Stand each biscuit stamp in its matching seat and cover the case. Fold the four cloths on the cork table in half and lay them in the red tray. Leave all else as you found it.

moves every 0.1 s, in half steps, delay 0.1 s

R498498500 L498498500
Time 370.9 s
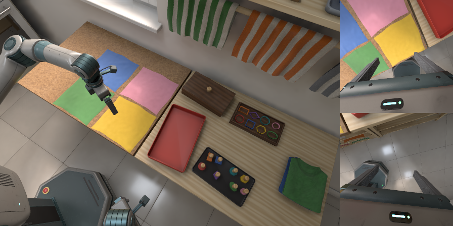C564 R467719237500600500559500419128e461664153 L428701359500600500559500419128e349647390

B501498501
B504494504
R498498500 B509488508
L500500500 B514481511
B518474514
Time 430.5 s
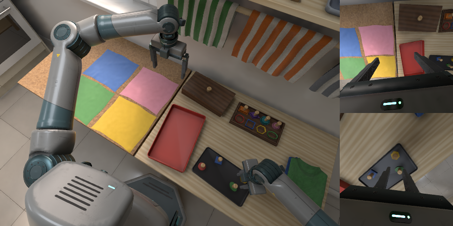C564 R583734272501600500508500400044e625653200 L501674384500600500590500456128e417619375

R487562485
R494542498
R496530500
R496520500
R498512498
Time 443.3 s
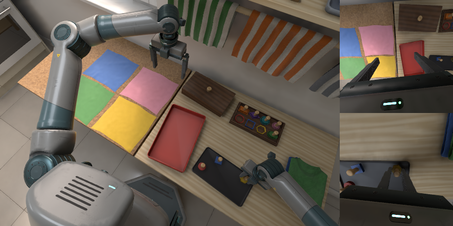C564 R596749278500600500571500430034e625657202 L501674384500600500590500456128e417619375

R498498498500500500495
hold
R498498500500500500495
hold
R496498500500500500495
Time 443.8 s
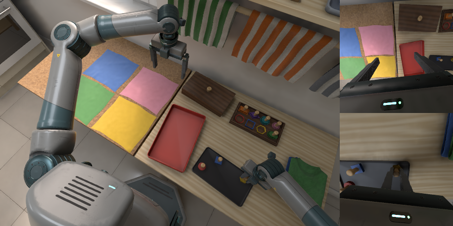C564 R596749278500600500571500430021e625657202 L501674384500600500590500456128e417619375

hold
R498498498500500498495
hold
hold
R498498500
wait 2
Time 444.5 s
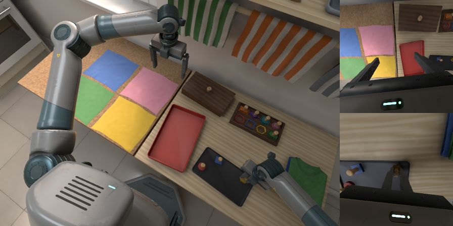C564 R596749278500600500571500430021e625657202 L501674384500600500590500456128e417619375

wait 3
R498500500
hold
hold
R498482500
R498460500
R498424500
R500402504
R512404527
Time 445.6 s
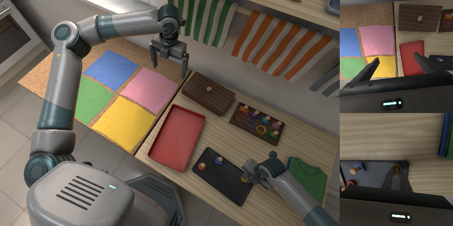C564 R596743278500600500571500430021e625656201 L501674384500600500590500456128e417619375

R526422554500500502500e509476543
R540454581500502502500e509488571
R549476598e510492585
R553490606500504500500
R555496606
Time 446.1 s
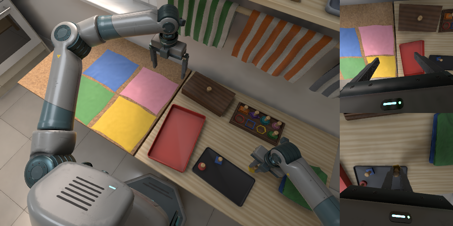C564 R602729290499600500571501429021e627652209 L501674384500600500590500456128e418620374

R555496606502504498500
R555496606
R554498608502504496500
R554498608
R554498608502504498500
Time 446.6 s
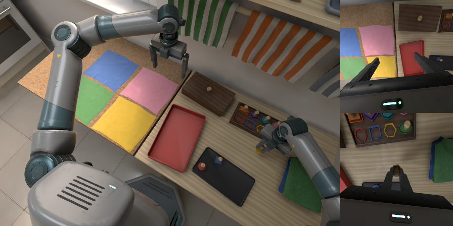C564 R614728313499600500569501427021e627653229 L501674384500600500590500456128e417620374

R556498608502504498500e478502607
R557498606502504498500e474498608
R553506604
R542534583502504496500
R530562560
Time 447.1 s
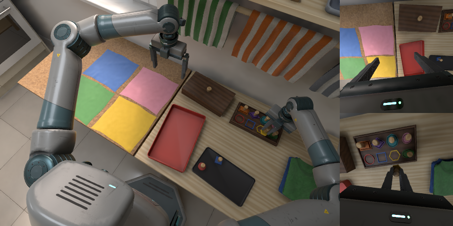C564 R626729336498600500567501426021e622653251 L501674384500600500590500456128e417619374

R518572529
R507560513
R502542500
R498526498
R498518498500500500500
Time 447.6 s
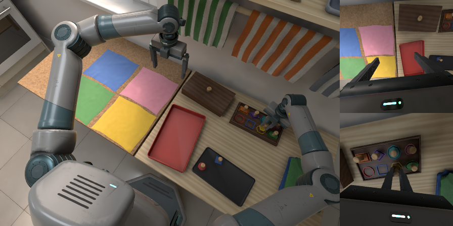C564 R630741344500600500566501425021e619659260 L501674384500600500590500456128e417619374

R498510500
R498504500
hold
hold
hold
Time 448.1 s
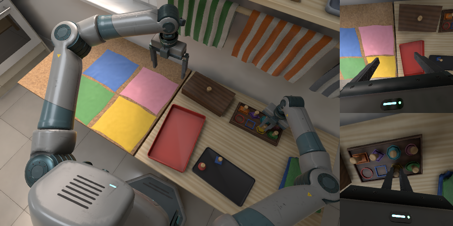C564 R630744344499600500566501425021e618660260 L501674384500600500590500456128e417619374

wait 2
R498498498
R496500498
R496502498500498498500
R496504498
R496506498
R498506498
R498506498
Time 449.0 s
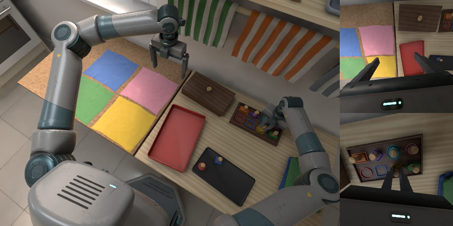C564 R630745344500600500567500425021e618661260 L501674384500600500590500456128e417619374

R498506498
R496506498
R496506498
hold
R498502498
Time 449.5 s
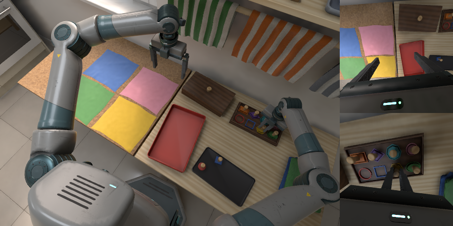C564 R630747344500600500567500425021e618662260 L501674384500600500590500456128e417619374

hold
R498498500
hold
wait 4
R498498498500500500523
hold
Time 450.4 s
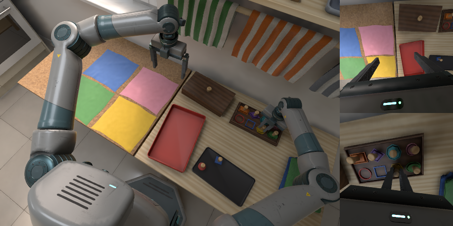C564 R630747344500600500567500425021e618662260 L501674384500600500590500456128e417619374

hold
hold
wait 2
R496478500
R496458498
R486428493
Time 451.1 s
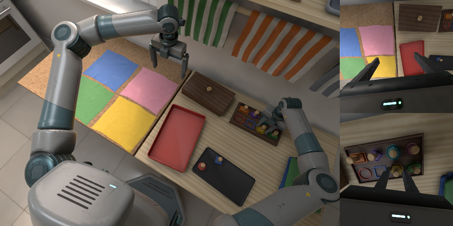C564 R630746344500600500567500425044e618662260 L501674384500600500590500456128e417619374

R475414482
R448424466500496500500
R425452449498494500500
R408478437498494500500
R400492435498494502500
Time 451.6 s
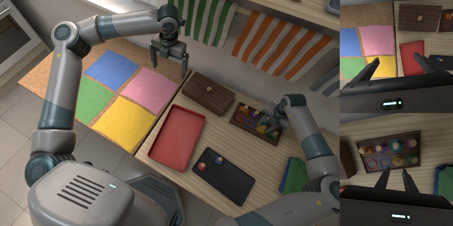C564 R623732339501600501568500426044e621655254 L501674384500600500590500456128e417619374

R399496433498494502500
R397498430498492502500
R399498431500492502500
R397500432500492502500e506496474
R399500433498494502500
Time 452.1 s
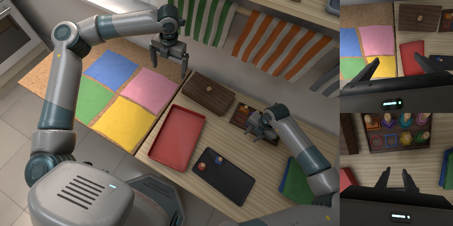C564 R602731325501600500571500430044e624655243 L501674384500600500590500456128e417619374

R397500432498494502500
R397498432498494502500
R397500430498494502500
R399504433498492502500
R402516435498492502500
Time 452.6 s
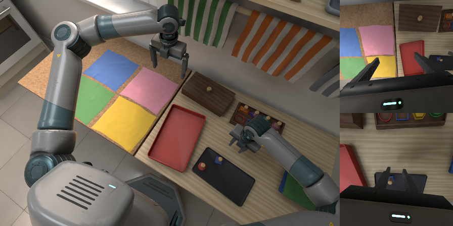C564 R581731311501600500574500433044e625655239 L501674384500600500590500456128e417619374

R421544448
R444570464
R469574480e493536514
R485560491
R494542496
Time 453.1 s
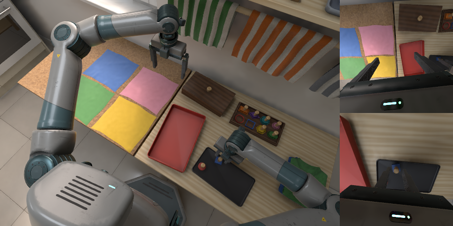C564 R566741301501600499577499436044e624661241 L501674384500600500590500456128e417619374

R496530498
R498520498
R498512500
hold
hold
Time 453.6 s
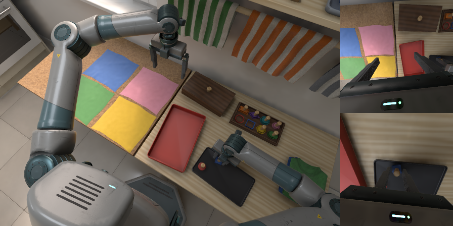C564 R566748301500600499577499436044e624664242 L501674384500600500590500456128e417619374

hold
hold
R498498498500500500495
hold
R498498498500500500495
hold
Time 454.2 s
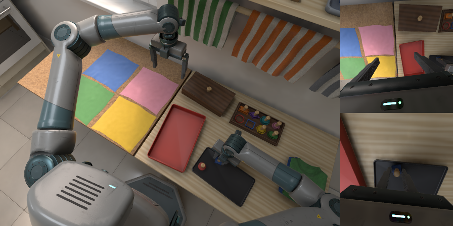C564 R566748301500600499577500436039e624664241 L501674384500600500590500456128e417619374

R498498500500500500495
hold
R498498500500500500495
hold
R498498498502500498495
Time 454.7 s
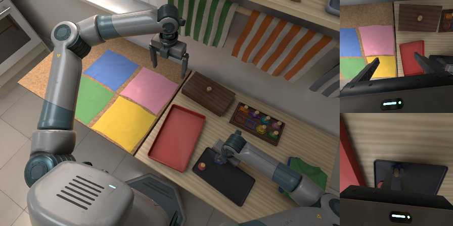C564 R566748301500600499577500436024e624664241 L501674384500600500590500456128e417619374

hold
R498498498500500500495
hold
R498498500500500500495
hold
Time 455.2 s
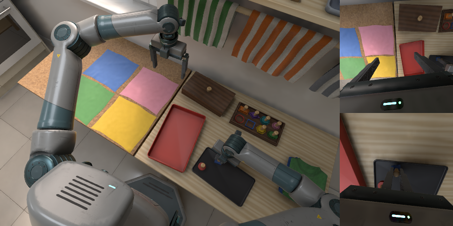C564 R566748301500600500577500436021e624664241 L501674384500600500590500456128e417619374

hold
hold
R498482498
R498460498
R498428500
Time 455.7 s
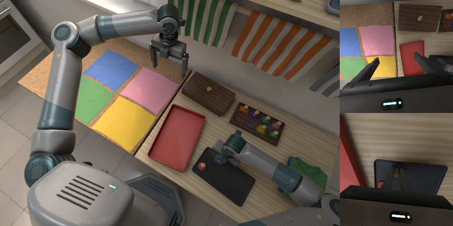C564 R566747301500600500577500436021e624664241 L501674384500600500590500456128e417619374

R502406504
R519406519
R539422541498502500500
R560452560498506500500
R573476575500508500500e497484520
